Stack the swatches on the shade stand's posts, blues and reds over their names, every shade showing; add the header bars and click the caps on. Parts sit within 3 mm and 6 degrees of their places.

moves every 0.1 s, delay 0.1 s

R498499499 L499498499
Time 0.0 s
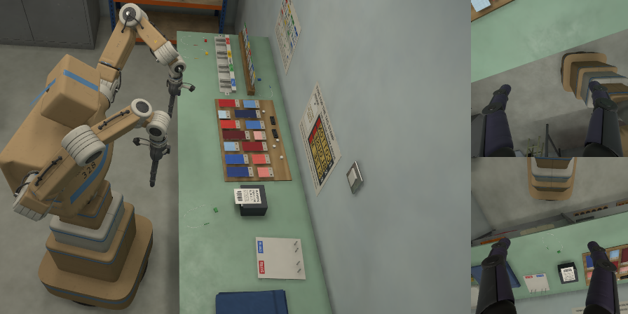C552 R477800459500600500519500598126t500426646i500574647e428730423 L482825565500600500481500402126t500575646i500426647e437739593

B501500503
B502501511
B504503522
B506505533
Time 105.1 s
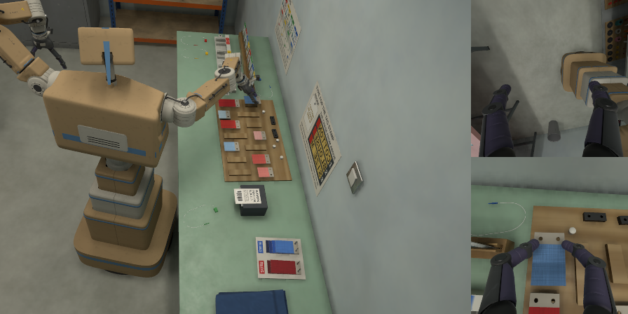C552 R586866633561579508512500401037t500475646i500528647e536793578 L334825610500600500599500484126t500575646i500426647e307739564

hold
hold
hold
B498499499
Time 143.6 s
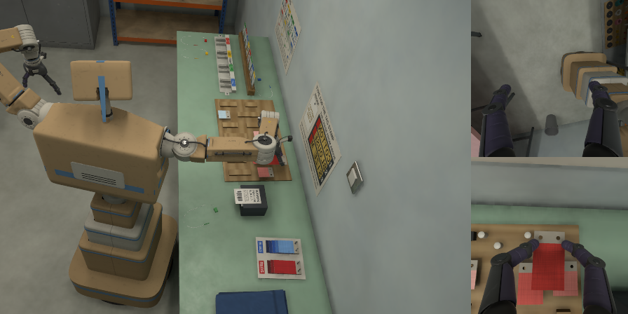C552 R615863529550587504509500400037t500474646i500528647e572785479 L339825568500600500599500484126t500575646i500426647e310740522

R525498454500501500500t500513496i500479493
R524498451
R521498451500501499500t500516494i500475491
R518499450t500515495i500477492
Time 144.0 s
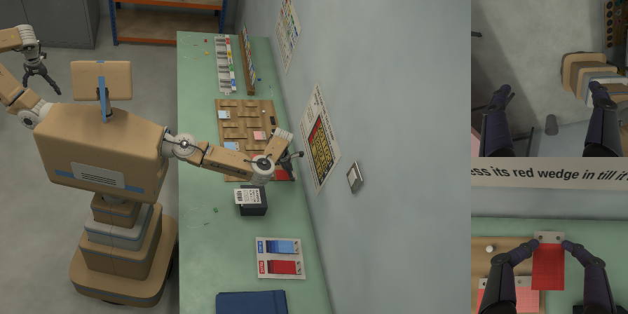C552 R625863508549587504508500400037t500474646i500528647e570793460 L339825568500600500599500484126t500575646i500426647e310740522

R516499449500501499500t500514496i500479493
R514498448
R512498446499501499500e486498466
R508498447
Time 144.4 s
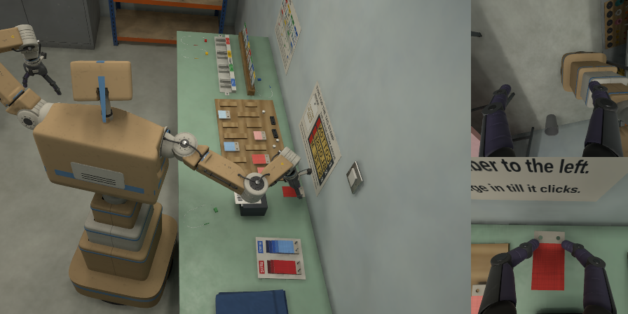C552 R631863485550587504507500400037t500474646i500528647e564798443 L339825568500600500599500484126t500575646i500426647e311740522

R506497447500501499500
R503498447t500513496
R501499446500501500500e480503473
R499499445500502500500e480496474
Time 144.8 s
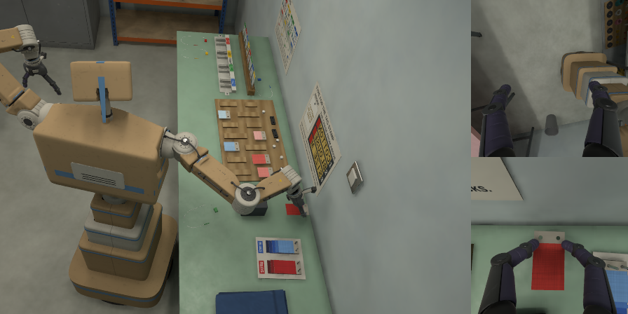C552 R632863462550586503506500400037t500474646i500528647e556797430 L339825568500600500599500484126t500575646i500426647e311740522

R497499446e481485476
R495498446e481477478
R493498446e480475480
R491498447500501499500e484473485
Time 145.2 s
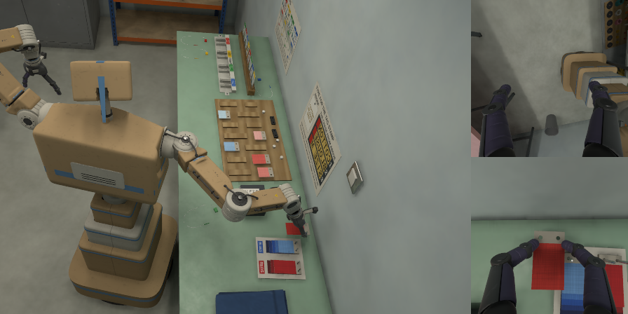C552 R630863439550587502504500400037t500474646i500528647e547791420 L339824568500600500599500484126t500575646i500426647e311740523

R490499446e485475488
R490499447500501500500e488479492
R489500448e490484494
R490502457e494489497
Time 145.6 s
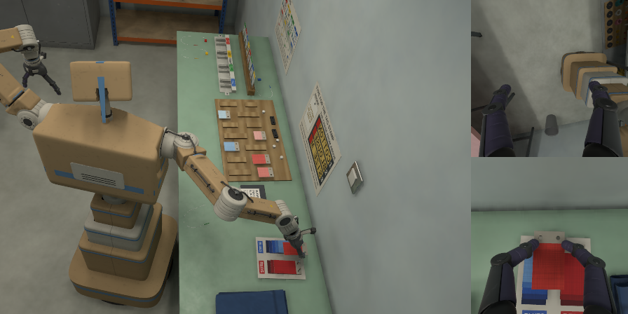C552 R626864419550587501503500400037t500474646i500528647e540781415 L339825568500600500599500484126t500575646i500426647e311740523

R492504466e497493499
R494506477e499497500
R495507488
hold
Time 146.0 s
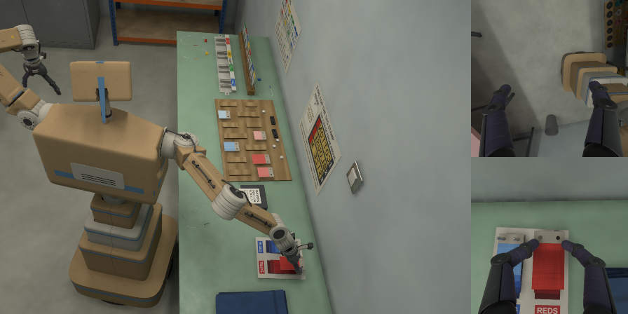C552 R622866403550587501503500400037t500474646i500528647e538777415 L339825568500600500599500484126t500575646i500426647e311740523

R498501499
hold
hold
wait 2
R499498501
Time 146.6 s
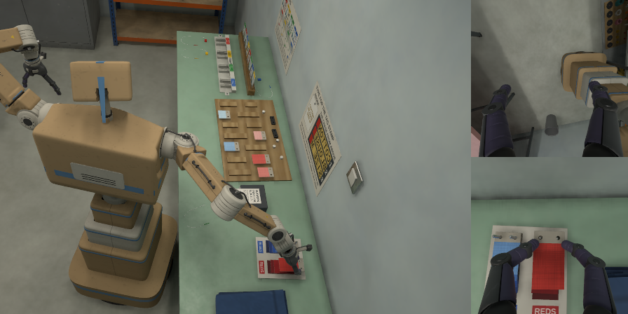C552 R621867403550587501503500400037t500474646i500528647e538778414 L339825568500600500599500484126t500575646i500426647e311740523

R498498502
hold
hold
hold
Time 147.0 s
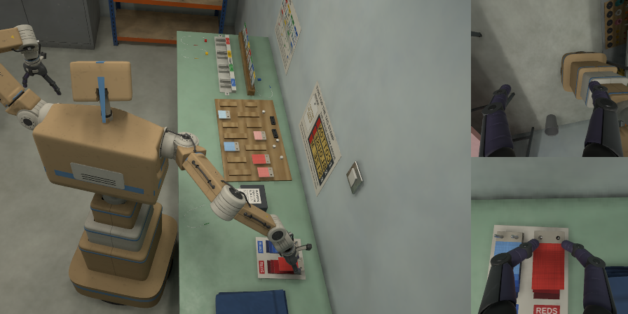C552 R621867403550587501503500400037t500474646i500528647e538778414 L339825568500600500599500484126t500575646i500426647e311740523

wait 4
R500500500499501500500
R500502500e503498503
R499504500e503498503
R499504500
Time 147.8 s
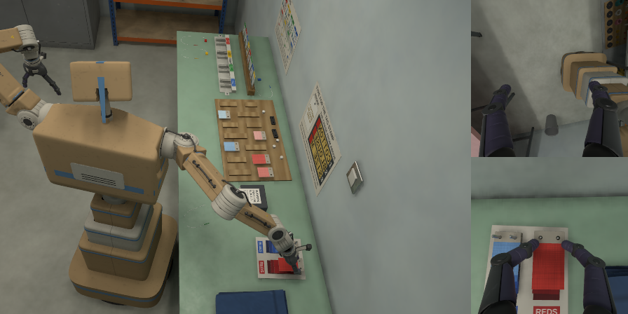C552 R621868403550587500502499400037t500474646i500528647e539778415 L339825568500600500599500484126t500575646i500426647e311740523

R500504500
R500504500
R499504500
R499504500
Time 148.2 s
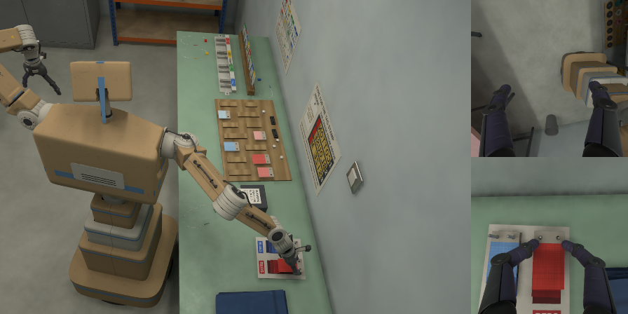C552 R621871403550587500502499400037t500474646i500528647e540779415 L339825568500600500599500484126t500575646i500426647e311740523

R499504500e503501502
R499504500e504500503
R499504500
R499504500
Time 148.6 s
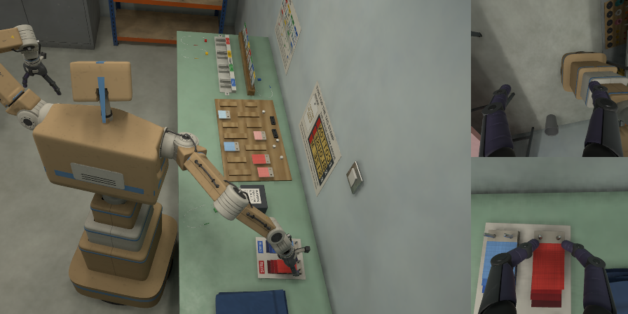C552 R621873403550587500502499400037t500474646i500528647e541780416 L339825568500600500599500484126t500575646i500426647e311740523

R500504500
R500504500
hold
hold
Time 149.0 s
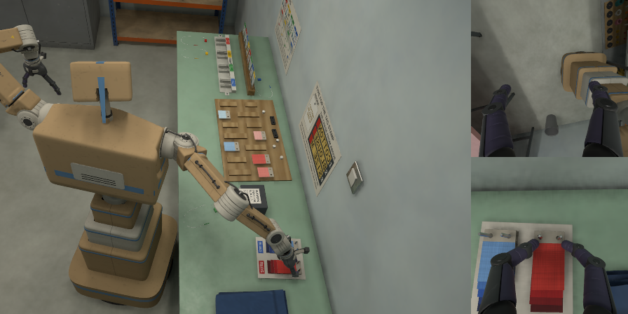C552 R621875403550587500502499400037t500474646i500528647e541781416 L339825568500600500599500484126t500575646i500426647e311740523

hold
Ri500480494
Rt500507498i500487496
Rt500499499i500497498
Rt500495500i500502500
Rt500494500i500503500
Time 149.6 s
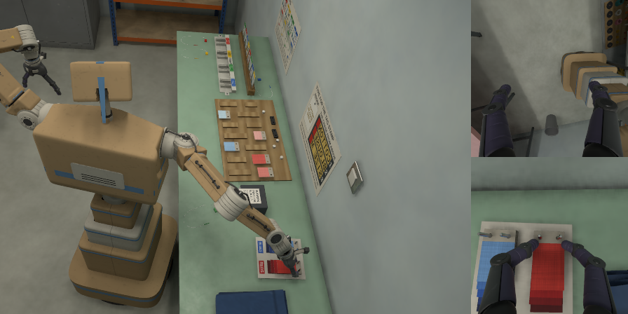C552 R621875403550587500502499400038t500473646i500527646e541782416 L339825568500600500599500484126t500575646i500426647e311740523

Ri500504500
Rt500498500i500502500
hold
R499496500
R499489500
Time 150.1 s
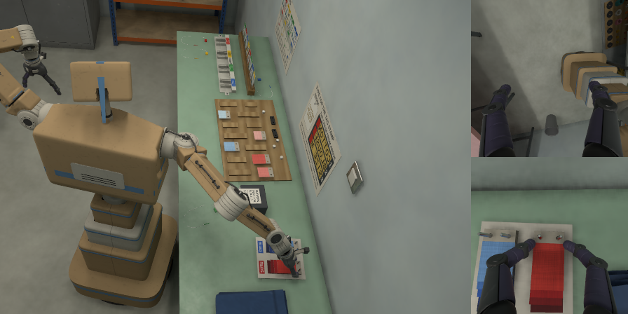C552 R621875403550587500502499400046t500468646i500531647e541782416 L339825568500600500599500484126t500575646i500426647e311740523

R499481502
R500474509e500475505
R500473519e503470509
R499481535501499500500e504475510
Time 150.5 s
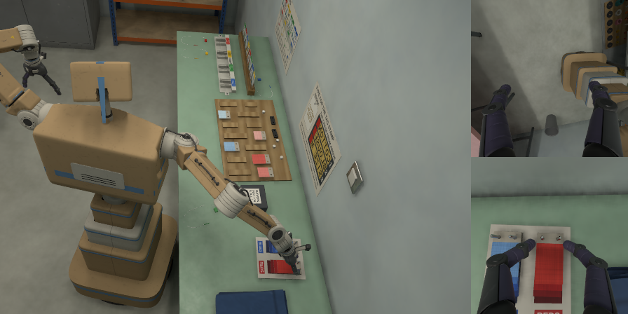C552 R621868405550587500502499400046t500468646i500531647e541775417 L339825568500600500599500484126t500575646i500426647e311740523

R498489547501498500500
R497495553
R496498553500499500500
R495499551500499500500
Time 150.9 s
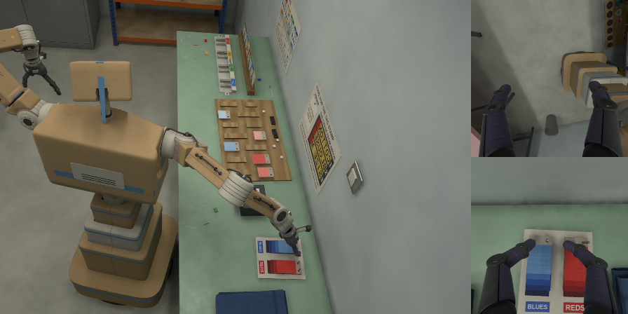C552 R621863424550587501503499400046t500468646i500531647e543766421 L339825568500600500599500484126t500575646i500426647e311740523

R495499552e511497513
R494499552501498500500e512500513
R493498553e514501516
R492498550500499500500e515501518
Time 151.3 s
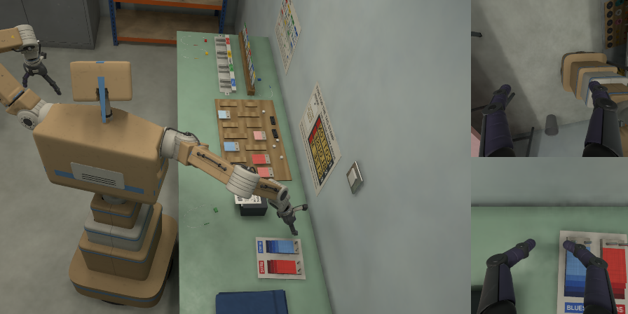C552 R620863447550586502505499400046t500468646i500531647e549764427 L339825568500600500599500484126t500575646i500426647e311740523

R490499551500499500500e516503520
R489499550500499500500e516505521
R488499550500499500500e517509523
R486499549500499500500
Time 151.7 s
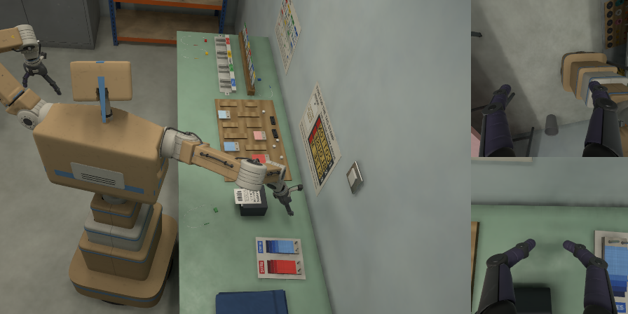C552 R618863469550587503506499400046t500468646i500531647e556765436 L339825568500600500599500484126t500575646i500426647e311740523

R485499550
R484498548500499500500
R483498549500498500500
R482499548
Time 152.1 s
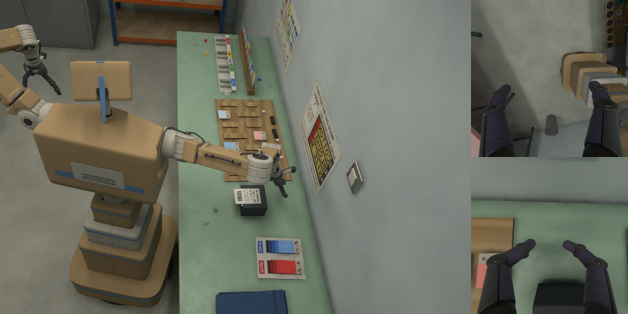C552 R613863491550587503508499400046t500468646i500531647e564770447 L339825568500600500599500484126t500575646i500426647e311740522

R481499549501499500500
R480499548
R481499543500499500500
R487500529
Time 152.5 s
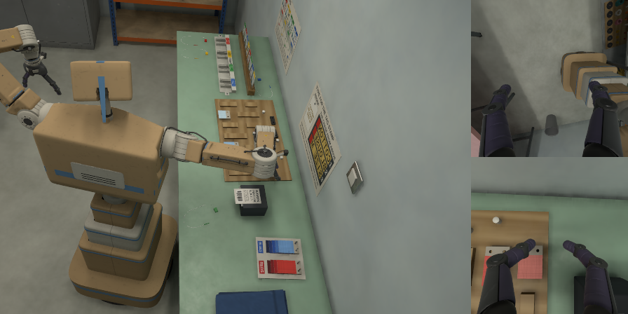C552 R606863513550587505510500400046t500468646i500531647e570781461 L339825568500600500599500484126t500575646i500426647e311740522

R492501516
R494501511
R493502511
R493501512e500503515 Le501500501
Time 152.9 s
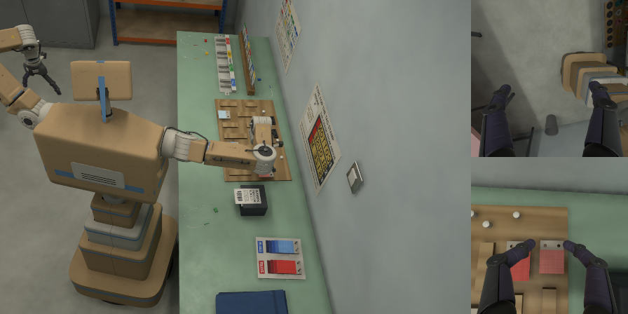C552 R602864523549587505510500401046t500468646i500531647e572789470 L339825568500600500599500484126t500575646i500426647e311740522

R494500512e501498515
R494499514e499495517 Le501500502
R493504515500499499500
R491513517
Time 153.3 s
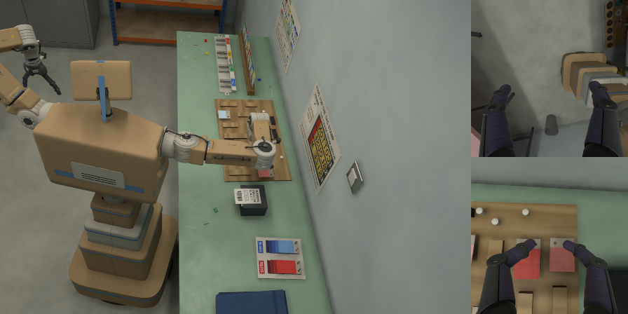C552 R600865529549587505511500401046t500468646i500531647e572789476 L339825568500600500599500484126t500575646i500426647e311740522

R491516513
R494513505
R497507500
R498502499
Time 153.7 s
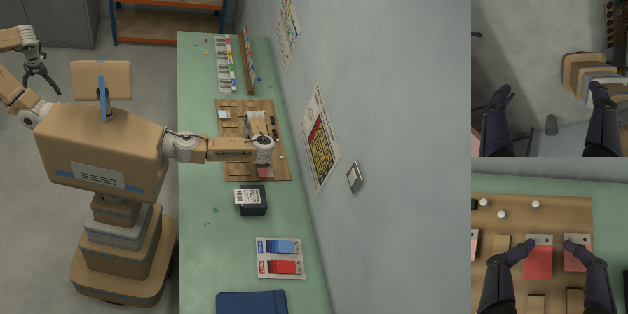C552 R597871535550586505511500401046t500468646i500531647e571791484 L339825568500600500599500484126t500575646i500426647e310740522

hold
hold
hold
R500498499
hold
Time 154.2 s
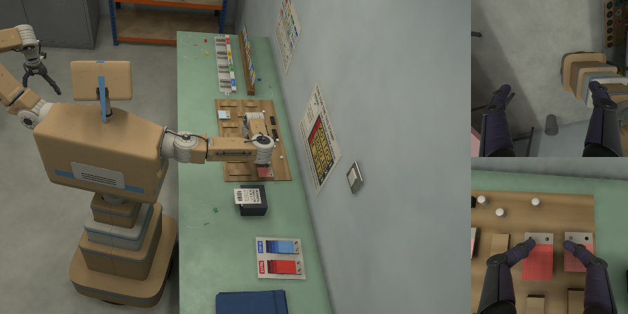C552 R597872535550586506511500401046t500468646i500531647e571791484 L339825568500600500599500484126t500575646i500426647e310740522

hold
hold
R498498506
R496498512
R496499512
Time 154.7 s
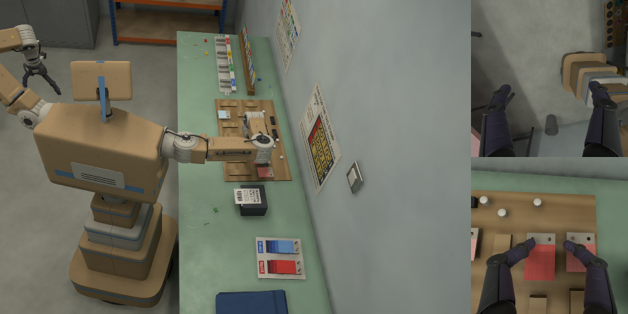C552 R597872537550586506511500401046t500468646i500531647e571791485 L339825568500600500599500484126t500575646i500426647e310740522

R497499508
hold
R499498500
R500498499
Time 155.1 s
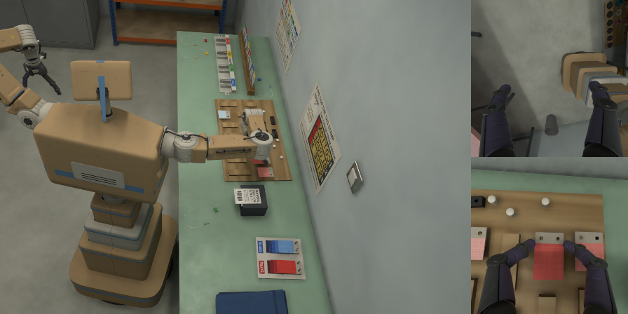C552 R596872540550586506511500401046t500468646i500531647e570791489 L339825568500600500599500484126t500575646i500426647e310740522

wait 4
R499498498
hold
hold
hold
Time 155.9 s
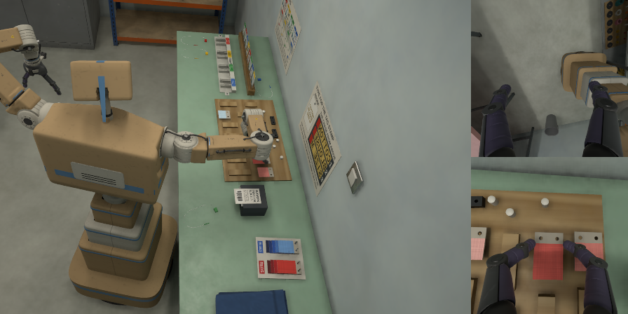C552 R596872540550586506511500401046t500468646i500531647e571791488 L339825568500600500599500484126t500575646i500426647e310740522

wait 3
R500503499
R500506499
R499505500
R499503499
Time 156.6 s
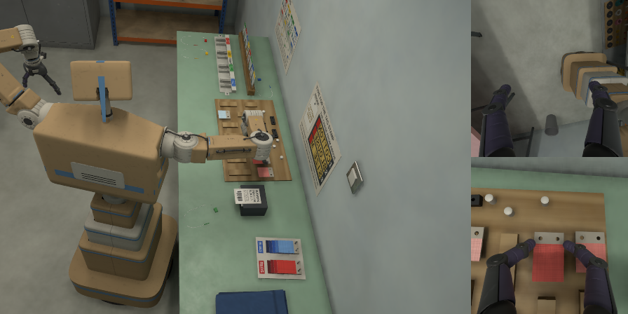C552 R596874540550586505511500401046t500468646i500531647e570792489 L339825568500600500599500484126t500575646i500426647e310740522

R499501499
hold
hold
Rt500510500i500495500
hold
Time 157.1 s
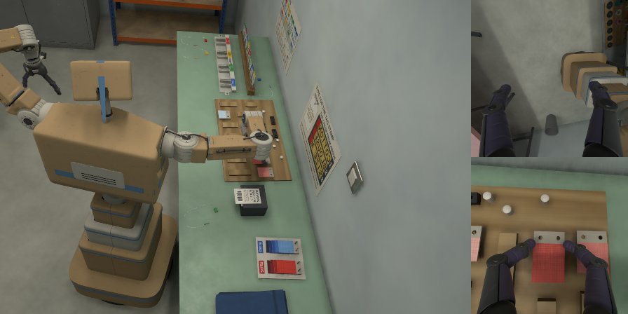C552 R596875540550586506511500401045t500469646i500530647e570792489 L339825568500600500599500484126t500575646i500426647e310740522

Rt500505500i500495500
Ri500499500
Rt500510496i500483495
Rt500521492i500469488
Rt500529487i500459480
hold
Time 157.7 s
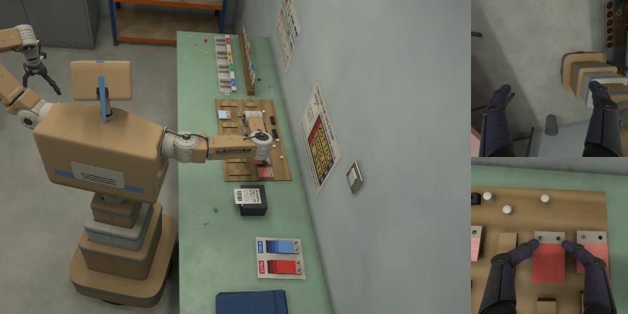C552 R596875540550586506511500401037t500475646i500528647e570792489 L339825568500600500599500484126t500575646i500426647e310740522

R501494499
R502486499
R506479494
R513475485
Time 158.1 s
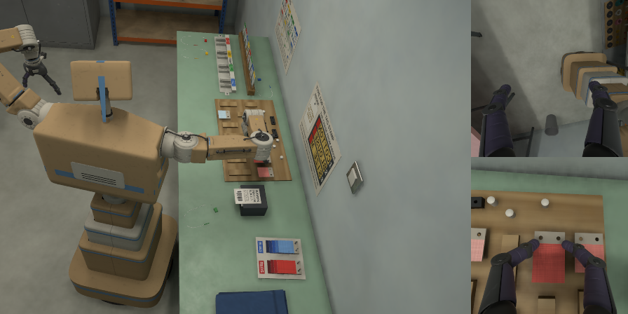C552 R597872539550586506512500401037t500475646i500528647e571792488 L339825568500600500599500484126t500575646i500426647e310740522

R520477474
R525484463500501500500
R527491457
R527495454500501500500
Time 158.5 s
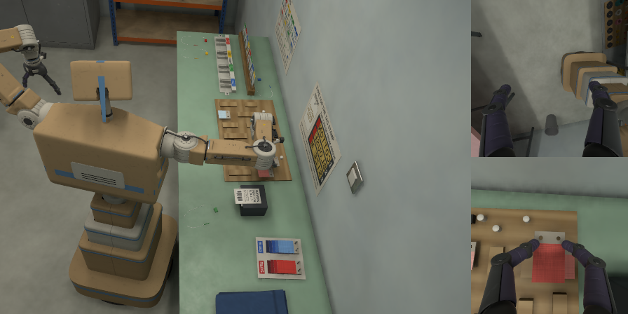C552 R605864527550586506511500401037t500475646i500528647e572789475 L339825568500600500599500484126t500575646i500426647e310740522

R526497452500501500500
R524498452500501500500e493502457 Le501500502
R524498451
R522499450500501500500
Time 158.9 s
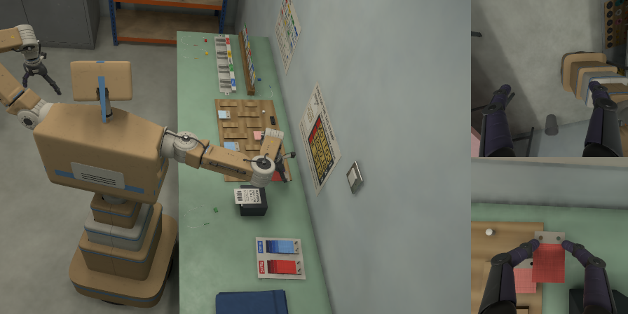C552 R616863506550587505509500400037t500475646i500528647e569788455 L339825568500600500599500484126t500575646i500426647e310740522

R520499449500502499500
R519498448e484500463
R516498449500501500500e484503467
R513498448500501500500
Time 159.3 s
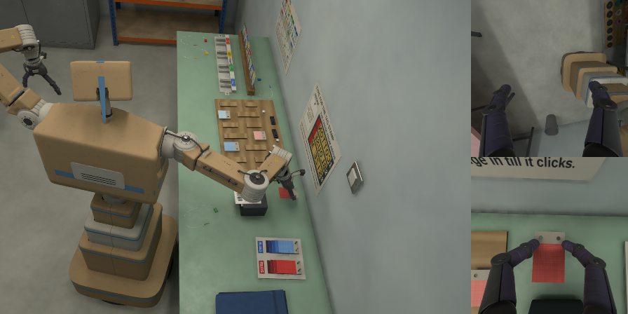C552 R624863483550587504507500400037t500475646i500528647e562788439 L339825568500600500599500484126t500575646i500426647e311740523

R511498446
R508498446500501499500
R506498445e480501474
R504498446500501500500e479503477
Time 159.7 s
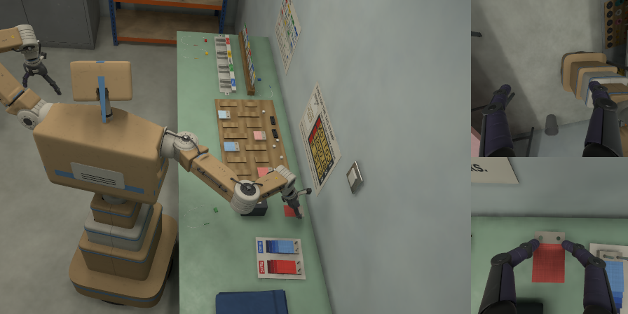C552 R627863460550586503506499400037t500475646i500528647e553787426 L339825568500600500599500484126t500575646i500426647e311740523

R501499447501502500500e480494480
R499499445e481481483
R497498446e486476489
R496498447500501499500e489476493
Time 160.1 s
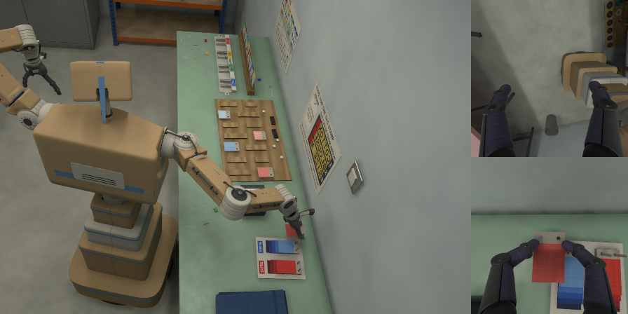C552 R627864437550587502504500400037t500475646i500528647e545784418 L339824568500600500599500484126t500575646i500426647e311740523

R494499445e490478495
R493499447500501500500e492484497
R493501451e496490499
R494503460500501499500e499495500
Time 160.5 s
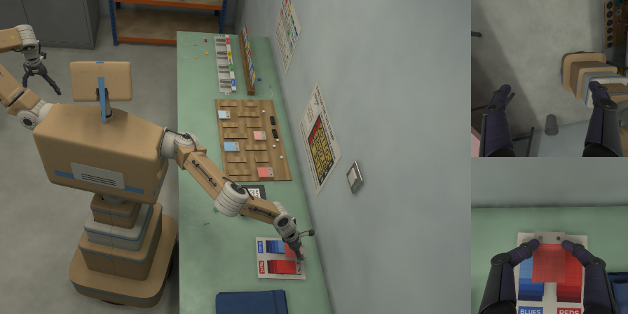C552 R624864414550587502503500400037t500475646i500528647e540775416 L339825568500600500599500484126t500575646i500426647e311740523

R495505472
R496507484
R496506492499501500500e503502501
R498502497
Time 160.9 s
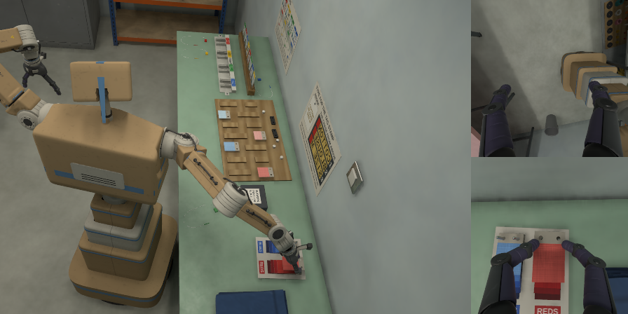C552 R621867403551586501502500400037t500475646i500528647e539775416 L339825568500600500599500484126t500575646i500426647e311740523

hold
hold
hold
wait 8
R499499501501499500500
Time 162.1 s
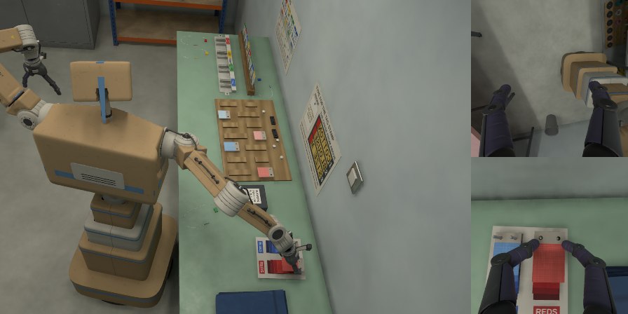C552 R621867403551586500502499400037t500475646i500528647e540775416 L339825568500600500599500484126t500575646i500426647e311740523

hold
R500500500500500500500
R500501500
R499503500
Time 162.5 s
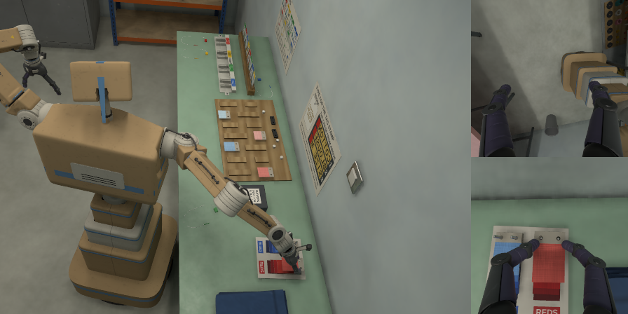C552 R621868403550586501502500400037t500475646i500528647e540775416 L339825568500600500599500484126t500575646i500426647e311740523

R499504500
R499504500
R499504500
R500504500
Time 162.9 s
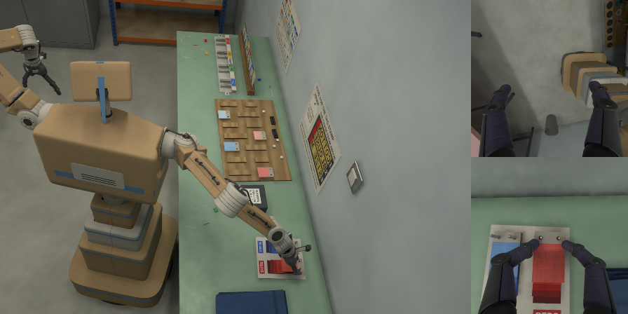C552 R621870404550586501502500400037t500475646i500528647e541777416 L339825568500600500599500484126t500575646i500426647e311740523

R500504500
R499504500
R499504500
R499505500
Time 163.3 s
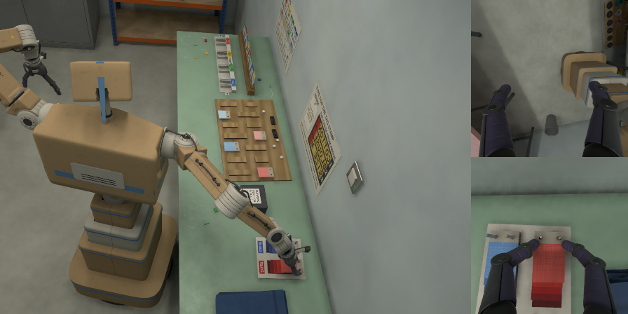C552 R621872404550586501502500400037t500475646i500528647e541778416 L339825568500600500599500484126t500575646i500426647e311740523

R499505500
R500503500
hold
R499499500
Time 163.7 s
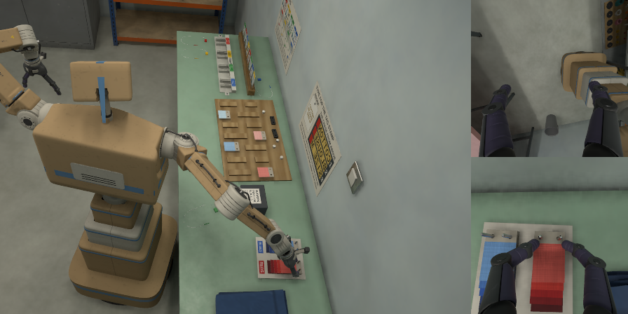C552 R621875404551586501502500400037t500475646i500528647e542780416 L339825568500600500599500484126t500575646i500426647e311740523

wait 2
Rt500528488i500459481
Rt500519493i500469488
Rt500505498i500488496
Rt500495500i500501499
Rt500494500i500502499
Rt500493500i500503500
Rt500496500
